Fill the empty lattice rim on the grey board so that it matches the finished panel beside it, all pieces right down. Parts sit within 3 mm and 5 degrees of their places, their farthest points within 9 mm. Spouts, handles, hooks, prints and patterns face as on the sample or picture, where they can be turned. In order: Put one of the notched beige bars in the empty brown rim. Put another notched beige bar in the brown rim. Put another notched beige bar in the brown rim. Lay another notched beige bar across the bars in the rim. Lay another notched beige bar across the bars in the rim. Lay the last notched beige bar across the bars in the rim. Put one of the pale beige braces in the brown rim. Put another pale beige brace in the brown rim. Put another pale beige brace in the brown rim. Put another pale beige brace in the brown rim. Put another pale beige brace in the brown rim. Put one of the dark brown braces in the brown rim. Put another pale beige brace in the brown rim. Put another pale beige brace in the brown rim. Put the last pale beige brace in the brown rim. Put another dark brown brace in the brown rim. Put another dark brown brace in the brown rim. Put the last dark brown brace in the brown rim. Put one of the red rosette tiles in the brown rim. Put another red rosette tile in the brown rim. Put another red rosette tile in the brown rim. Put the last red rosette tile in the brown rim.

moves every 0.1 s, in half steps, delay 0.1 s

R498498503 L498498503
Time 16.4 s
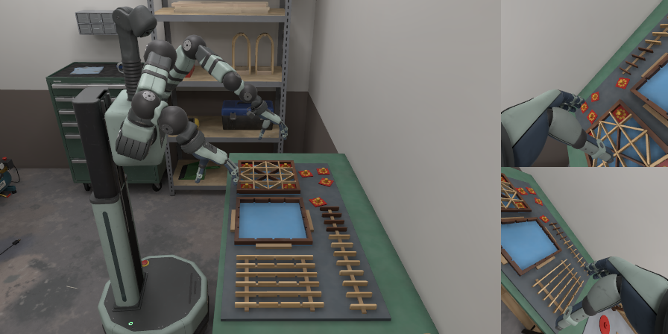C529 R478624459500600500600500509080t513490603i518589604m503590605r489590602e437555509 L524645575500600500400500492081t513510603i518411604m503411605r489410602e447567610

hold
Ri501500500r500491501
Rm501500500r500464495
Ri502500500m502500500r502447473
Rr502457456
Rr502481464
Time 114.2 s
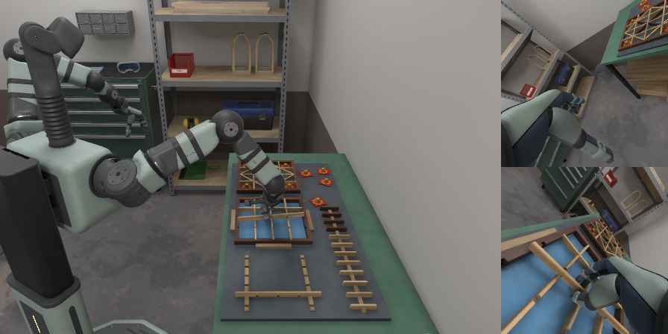C529 R515696515499600500494500600016t513525605i520553605m506554605r492534554e484594476 L387645588500600500450500413081t513510603i518411604m503411605r489410602e320560540

hold
R498496499500498500500
R500496497500492500500
R500496497501488498500
R500496497501488498500
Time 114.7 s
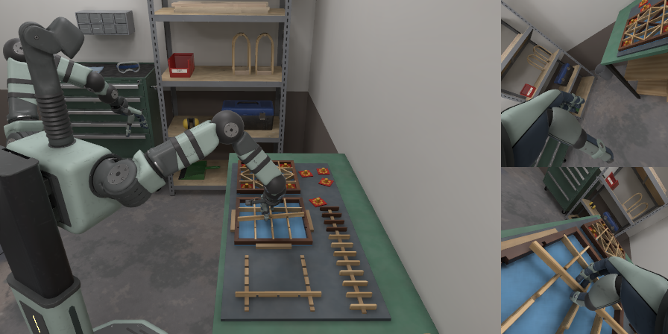C529 R515695515499600500491500600016t513525605i520553605m506554605r492534555e485595476 L387645588500600500450500413081t513510603i518411604m503411605r489410602e320560540

R500496497500492500500
hold
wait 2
Rt500505499i500498500m500497500
Rt500507499i500497500m500496500
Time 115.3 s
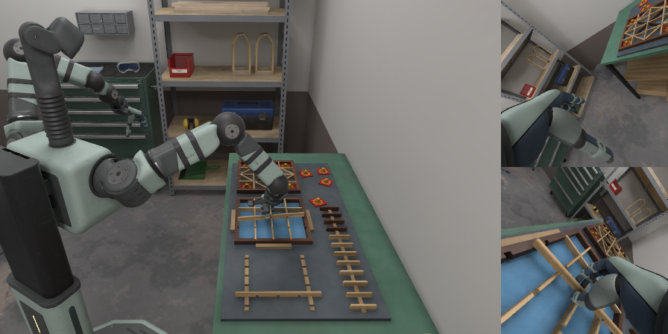C529 R515695515499600500486500599016t513525605i520553605m506554605r492534555e485595476 L387645588500600500450500413081t513510603i518411604m503411605r489410602e320560540

Rt500506500i500496501m500496501
Rt500504500i500496500m500495500
Rt500504500i499495500m500495500
Rt500505500i499494500m500494500
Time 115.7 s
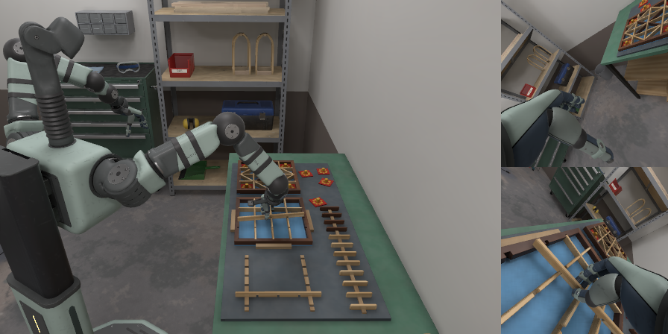C529 R515695515499600500486500599004t513531605i520549605m506548605r492534555e485595476 L387645588500600500450500413081t513510603i518411604m503411605r489410602e320560540

Rt500501500i500497500m499499500
Rt501505498i499499499m499498498
Rt501510496i499497498m499496497r500500498
Rt501513495i499496498m500495497
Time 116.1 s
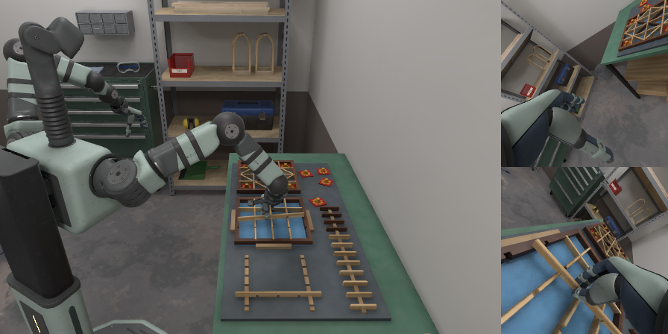C529 R515695515499600500486500599003t513531605i520547606m505547606r492534555e485595476 L387645588500600500450500413081t513510603i518411604m503411605r489410602e320560540

Ri499495498r500500497
Ri499494497m500494497
Rr500500498
R497494500i499494498r500500498
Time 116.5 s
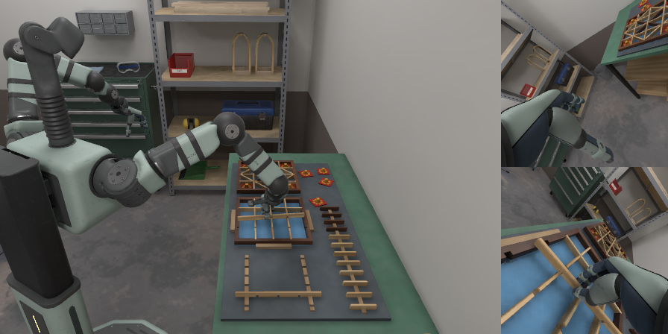C529 R515695515499600500486500599001t513533604i520547605m506547605r492534552e485595476 L387645588500600500450500413081t513510603i518411604m503411605r489410602e320560540

R497492500501502498500
R498490503501506498500r500500498
R498492506502510497500
R498494512504512495500r500500498
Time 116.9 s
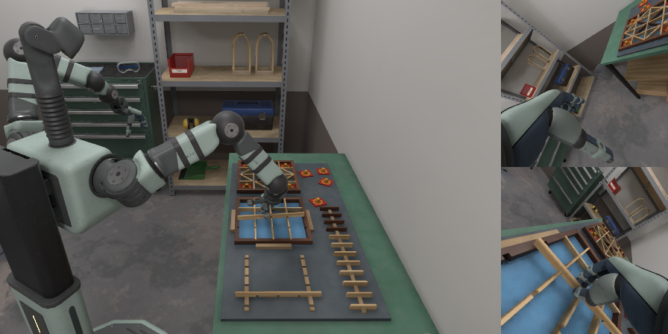C529 R515694515500600500488500599001t513533604i520547605m506547605r492534550e485594476 L387645588500600500450500413081t513510603i518411604m503411605r489410602e320560540

R498496512505514497500
R498496509504512498500
R498498506503508500500r500501499
R498498503501504498500
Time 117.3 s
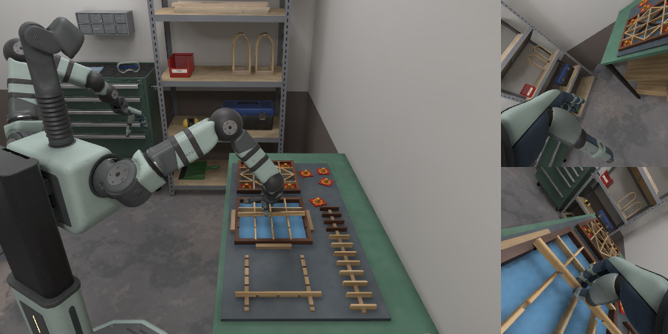C529 R516694517502600503497497600001t513533604i520547605m506547605r492534548e484593476 L387645588500600500450500413081t513510603i518411604m503411605r489410602e320560540

hold
hold
Rr500501499
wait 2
R498500499500498503500
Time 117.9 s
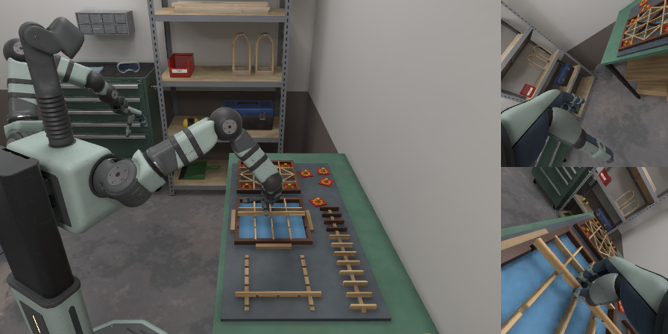C529 R516694518503600504499496600001t513533604i520547605m506547605r492536547e483592477 L387645588500600500450500413081t513510603i518411604m503411605r489410602e320560540

R500504497501496506500
hold
hold
R497498500500500500500
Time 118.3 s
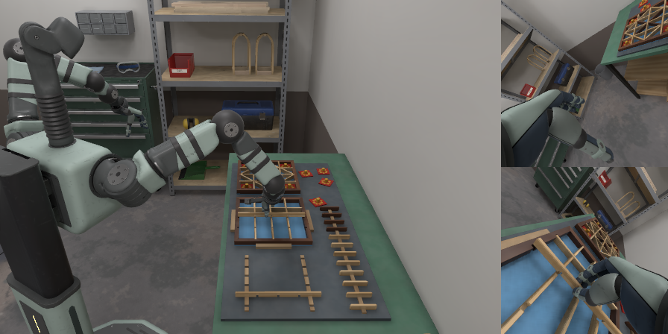C529 R516695518500600504497496600001t513533604i520547605m506547605r492536547e485594476 L387645588500600500450500413081t513510603i518411604m503411605r489410602e320560540

hold
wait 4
R497502498
R497508498
R498510499
